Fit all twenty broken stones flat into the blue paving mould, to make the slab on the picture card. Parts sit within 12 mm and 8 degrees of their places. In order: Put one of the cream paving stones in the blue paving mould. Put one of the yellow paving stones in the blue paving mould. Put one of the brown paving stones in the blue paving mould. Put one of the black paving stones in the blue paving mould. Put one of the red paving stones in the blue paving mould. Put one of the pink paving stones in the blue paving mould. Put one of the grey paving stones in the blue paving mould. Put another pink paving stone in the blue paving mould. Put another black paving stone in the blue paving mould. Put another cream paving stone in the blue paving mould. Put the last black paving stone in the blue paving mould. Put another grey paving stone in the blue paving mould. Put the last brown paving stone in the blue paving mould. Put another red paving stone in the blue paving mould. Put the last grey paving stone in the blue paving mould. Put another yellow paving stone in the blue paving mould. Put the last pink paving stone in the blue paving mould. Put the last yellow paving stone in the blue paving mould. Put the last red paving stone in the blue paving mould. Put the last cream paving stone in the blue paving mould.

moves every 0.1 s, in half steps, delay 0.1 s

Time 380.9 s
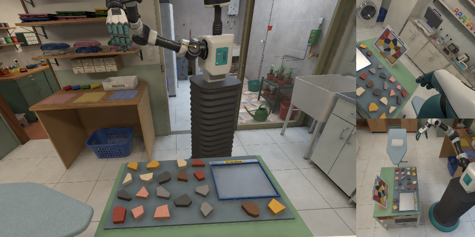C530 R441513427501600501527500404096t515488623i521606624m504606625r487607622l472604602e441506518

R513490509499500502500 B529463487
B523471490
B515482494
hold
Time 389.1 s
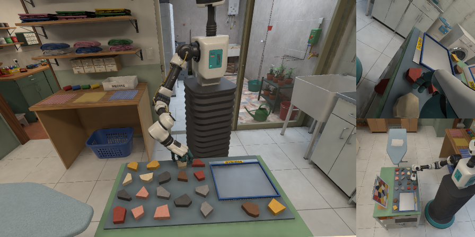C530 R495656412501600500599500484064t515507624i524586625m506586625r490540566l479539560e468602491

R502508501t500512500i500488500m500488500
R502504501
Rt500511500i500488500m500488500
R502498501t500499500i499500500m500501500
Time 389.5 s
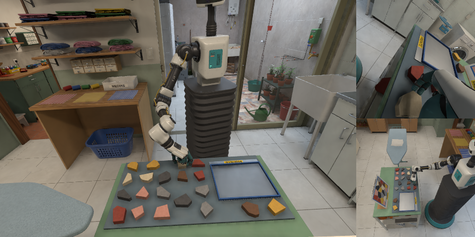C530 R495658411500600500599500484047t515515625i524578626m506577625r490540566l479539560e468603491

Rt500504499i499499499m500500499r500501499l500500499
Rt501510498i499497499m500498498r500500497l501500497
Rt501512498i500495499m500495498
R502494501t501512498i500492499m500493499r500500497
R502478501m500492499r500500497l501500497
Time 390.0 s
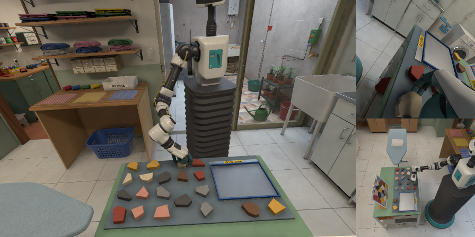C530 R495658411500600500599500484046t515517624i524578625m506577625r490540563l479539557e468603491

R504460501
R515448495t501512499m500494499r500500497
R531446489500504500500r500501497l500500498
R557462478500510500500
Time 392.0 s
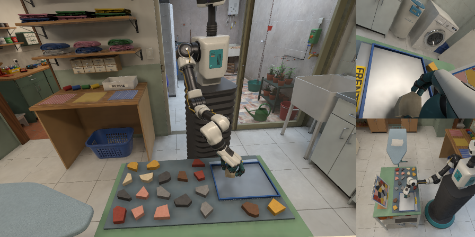C530 R553649386500600500586500449045t515516624i524577625m507576625r490542556l478541551e522604475

R503502502
R504510501
R504512501
R502512501
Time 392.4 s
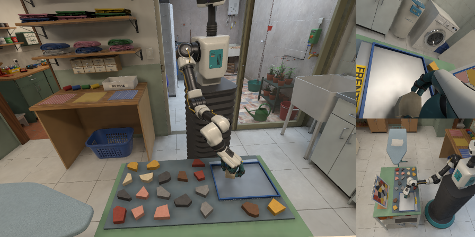C530 R553651386500600500586500449045t515516624i524577625m507576625r490542556l478541551e523604475

R501510503
R501510503
R502510501
R502510501
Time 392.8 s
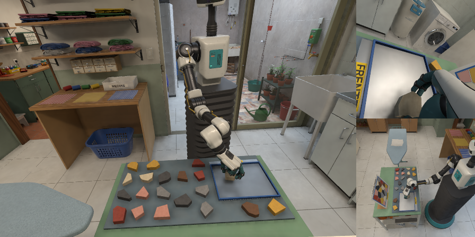C530 R553654386500600500586500449045t515516624i524577625m507576625r490542556l478541551e523604475

R501510503
R501506503t500510499i500495500m499495499r500501500l500501500
R501504503t500503500i500498500m500498500l500501500
R502502501t500499500i500501500m500501500r500499500l500499500
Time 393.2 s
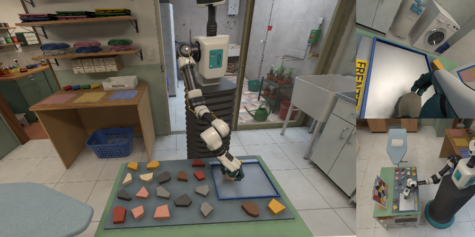C530 R553656386500600500586500449046t515516625i524577625m506576625r490542556l478542551e522604475

Rt500497500i500503500m500503500r500499500l500499500
Rt500495500i500505500m500505500
Rt500495500i500506500m500506500r500500503l501499504
Rt500497500i500503500r500499503l501499503
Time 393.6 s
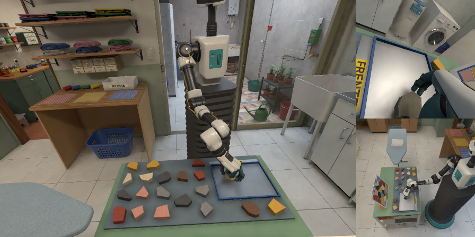C530 R553657386500600500586500449055t515511625i524582625m506581625r490541557l478540552e522604475

Rr500499507l501499506
R502486504
R502470504
R492456505500504500500t500499500i500501500m500501500r500500502l500500502
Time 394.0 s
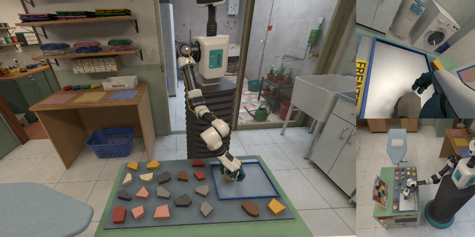C530 R553654386500600500586500449058t515510625i524583625m506583625r490540564l478539558e523604475

R477452506500508500500r500500502
R449462512500516500500r500500502
R420480520500526500500l501500501
R395494525500534500500
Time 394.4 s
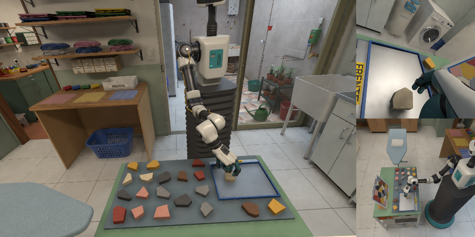C530 R543647388500600500580500439059t515509625i524584625m507584625r490540566l478539559e516607479

R377498527500540500500
R369498529500544500500
R369498529500546500500
R371498530500544500500
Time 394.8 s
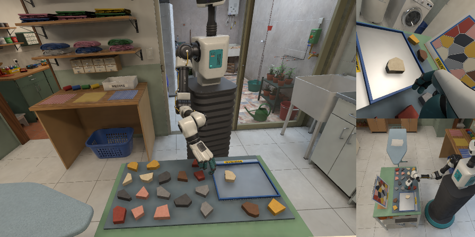C530 R517647393500600499557499418060t515509625i524584625m507584625r490540566l479539559e495612490

R371498530500544500500
R369498529502544501500
R370498527502544501500
R368496526500544500500
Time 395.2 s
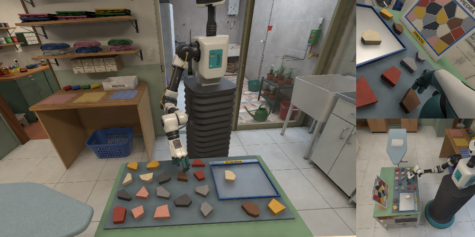C530 R489647399500600500529500404060t515509625i524584625m507584625r490540566l479539559e471607501

R372498529500544500500
R369498529500544500500
R367498528500546500500
R368498526500546500500
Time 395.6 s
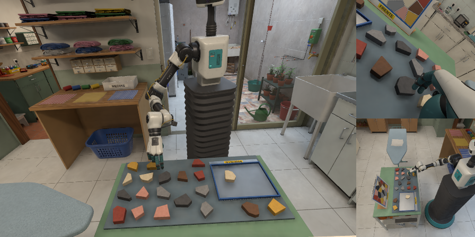C530 R461648405501600500498500400060t515509625i524584625m507584625r490540566l479539559e449593509

R370498527502544501500
R378502526501542503500
R392508523499538502500
R420512517500528500500
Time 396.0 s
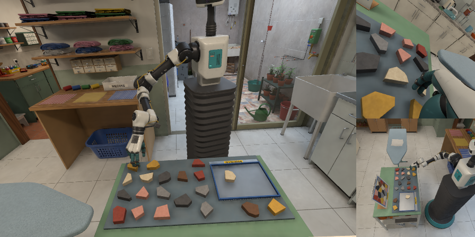C530 R436649410500600500469500405060t515509625i524584625m507584625r490540566l479539559e436577511

R449512512500518500500
R475508505500510500500
hold
hold
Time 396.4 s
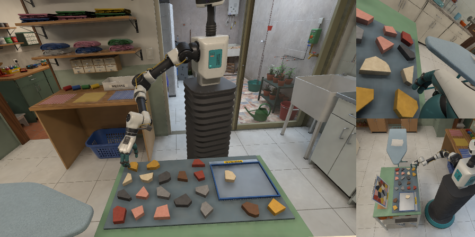C530 R429651411501600499461500408060t515509625i524584625m507584625r490540566l479539559e436576511

R502496501501500503500
R502496501
hold
hold
hold
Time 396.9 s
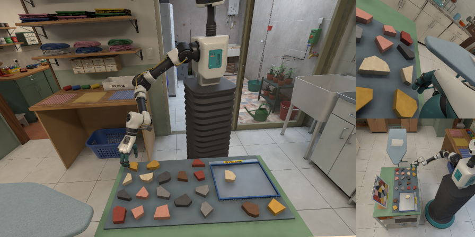C530 R429651412500600500461500408060t515509625i524584625m507584625r490540566l479539559e436576511

hold
R506496499
hold
R503498499
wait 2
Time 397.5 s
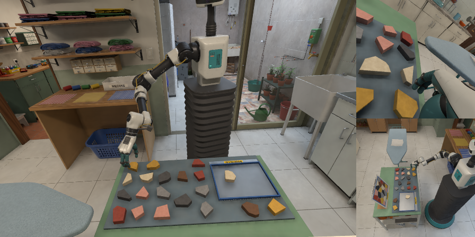C530 R429651411500600500461500408060t515509625i524584625m507584625r490540566l479539559e436577511

R503506499
R504518501
R504524501
R503522499
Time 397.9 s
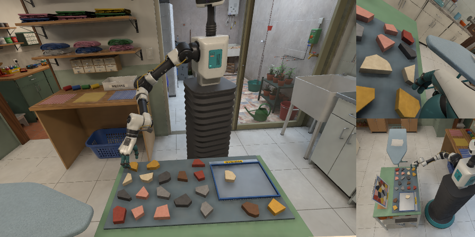C530 R429654411500600500461500408060t515509625i524584625m507584625r490540566l479539559e439581512

R503516499
R503510499500500500500t500505500i500494500m500494500
R502506501t500511500i500488500m500488500
R502502501t500511500i500488500m500488500
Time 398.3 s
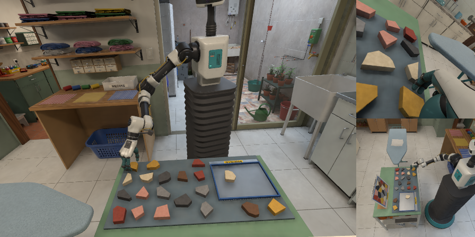C530 R429658411500600500461500408050t515513625i524578625m507578625r490540566l479539559e442585512

Rt500511500i500495500m500494500
Rt500501500i499500500m500500499
Rt501506499i499498499m500498499r500500498l500500499
Rt501511498i499494499m500495498r500500497l500500497
hold
R503488499t501513498i499491499m499492499r500500497l501500497
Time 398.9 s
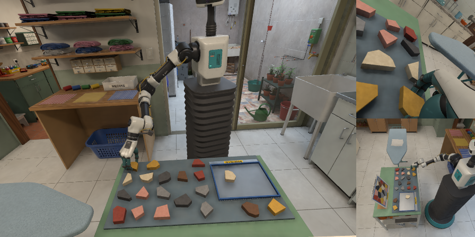C530 R429658411500600500461500408042t515518625i524575625m507575625r490540564l479539558e442585512

R503470499m499492499r500500497l501501498
R511452498l501501498
R524444496500502500500i500493499r500500497l500500498
R552454493500506500500
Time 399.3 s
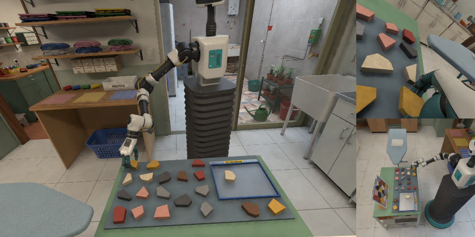C530 R430652411500600500460500408041t515517625i523574626m506574626r490540561l479540555e437578511

R583474487502508501500t500514498r500501497l500500498
R609490483503510499500
R627496478501512498500
R635496476500512500500r500501498l500501499
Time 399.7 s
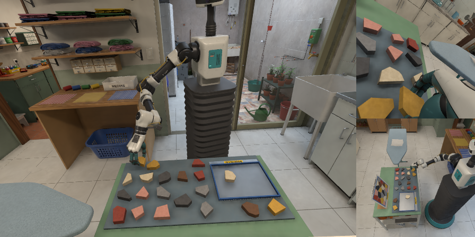C530 R448647408500600500455501411041t514517625i524574626m506574626r490541558l479540553e450595510

R635498476500512500500
R634498477500512500500
R633498479500514500500r499501499l500501499
R634498477500514500500
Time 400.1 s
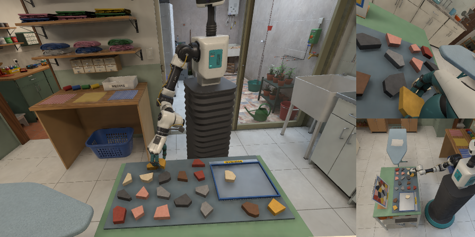C530 R475647404501600500447500415041t514517625i524574626m506574626r490542556l478541552e484613503

R634498477502514501500
R625496481502512501500
R609496483500510500500
R584498488498508499500
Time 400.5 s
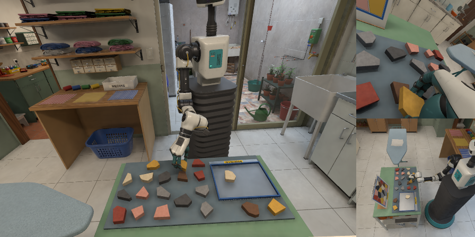C530 R502647399500600501439501421041t514517625i524574626m506574626r490542556l478542551e513615496

R552502493
R527504499500502500500
hold
hold
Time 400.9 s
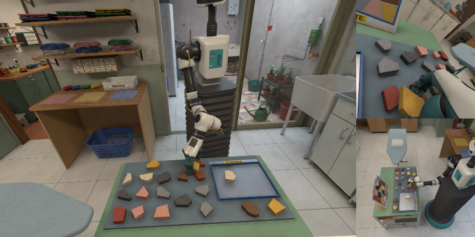C530 R512648397500600501436501423041t514517625i524574626m506574626r490542556l478542551e520613495

hold
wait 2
R501498503
R499498504
hold
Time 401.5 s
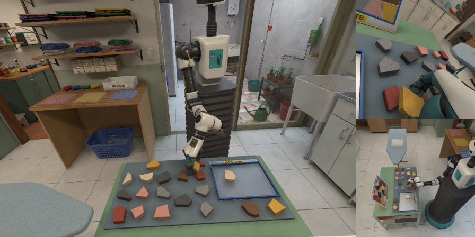C530 R511649398501600501436501423041t514517625i524574626m506574626r490542556l478542551e520614496

hold
hold
B501499504
B503498515
B506496532
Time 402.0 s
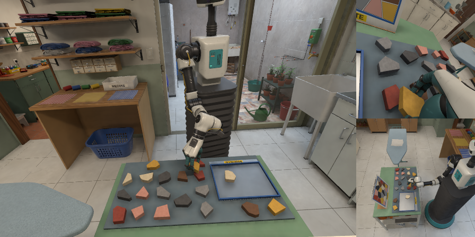C530 R512649397501600500437501422041t514517625i524574626m506574626r490542556l478542551e520614495

B509494547
B512493558
B513492566
B514491571
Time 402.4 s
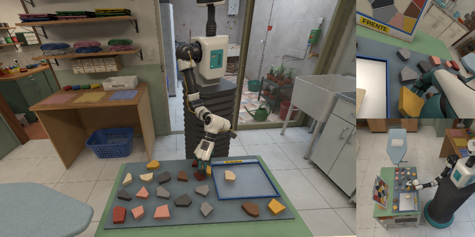C530 R531649389501600500449501414041t514517625i524574626m506574626r490542556l478542551e525614485

B513492568
B512493562
R502494504 B510493553
B508495540
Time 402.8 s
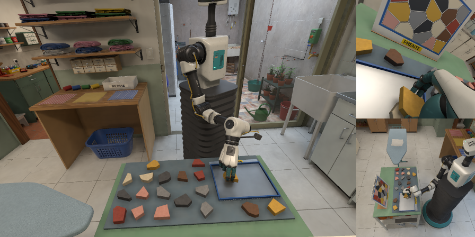C530 R558649381500600501467501406041t514517625i524574626m506574626r489542556l478542551e533614475

B505497522
hold
hold
hold
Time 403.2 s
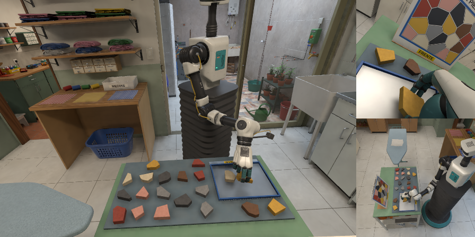C530 R566649379500600501472501404041t514517625i524574626m506574626r489542556l478542551e534614473

hold
hold
R499502497500502500500
R498504496497504501500t502514498i499493499m500493498r500501500
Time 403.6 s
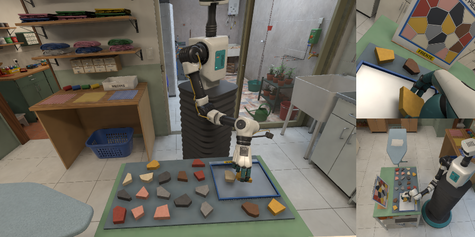C530 R565649380500600501472501404041t514517625i524574626m506574626r490542556l478542551e534614473

R498506496
R500506500
R501508503
R499510504
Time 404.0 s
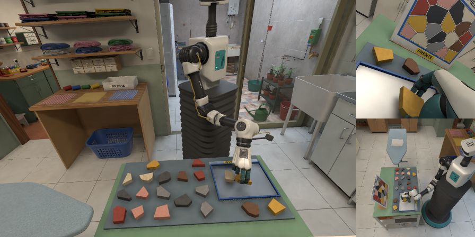C530 R565651379500600500470500404041t515517625i524574626m506574626r490543556l478542551e534614473

R499512504
R498510503
R499510502
R501510503
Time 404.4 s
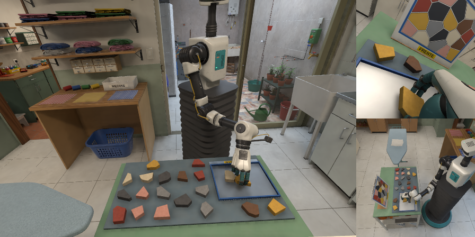C530 R564654379500600500470500404041t515517625i524574626m506574626r490543556l478542551e533614473

R501508503
R501508503t500511498i499495499m500495498
R501506503t500504500i500498500m500498500
Rt500499500i500501500m500501500
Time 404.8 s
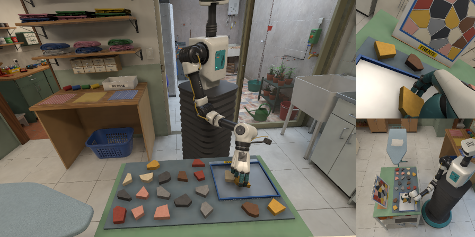C530 R564656379500600500470500404042t515517625i524574626m506574625r490543556l478542551e533614473

R501498503t500497500i500503500m500503500
Rt500495500i500505500m500505500
R502500501t500495500i500507500m500506500r500498504l501498502
R502498501t500498500i500504500m500504500r500499503l500499503
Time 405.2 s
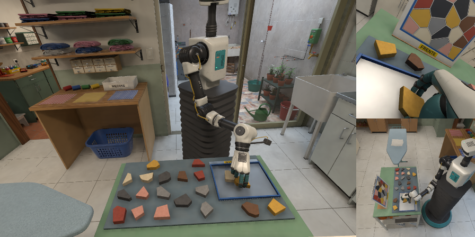C530 R564657379500600500470500404050t515513625i524578626m506578626r490543556l478542551e533614473

Rt500501500r500498507l501498506
Rr500500504l500499504
Rr500500504
Rr500500502l500500502
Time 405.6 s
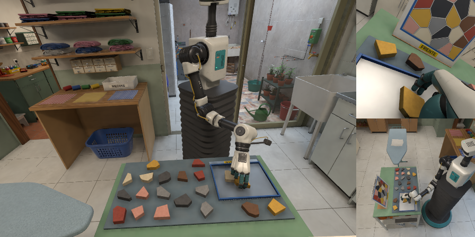C530 R564657379500600500470500404053t515513625i524581626m506581626r490541563l478539557e533614473

R503496502r500500502
Rr500500502l501500502
hold
Rr500499501
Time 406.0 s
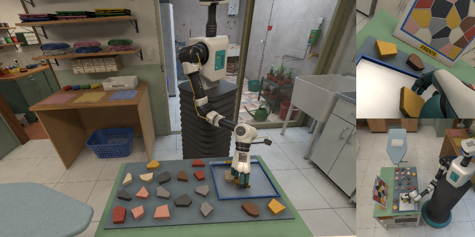C530 R565657379500600500470500404053t515513625i524581626m506581626r490541565l479539559e533614473

Rr500499501l500500501
R499486502
R499470502
R501456496t500497500i500503500m500503500
R501452484500502500500
